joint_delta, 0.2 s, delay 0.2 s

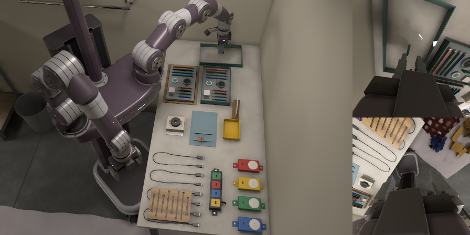R joints -11 0 31 122 0 27 11, 322 -135 1052, 0 0 -100, 0 -100 0, 94. L joints 95 64 20 49 0 48 -46, 19 712 893, 0 -1 -100, 75 -66 1, 26. Torso joints 802. Base. Camera 802 -311 2146, -41 36 -84, 67 75 0

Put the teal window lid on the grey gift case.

R500500500500498500502500 L499550467449499528458500
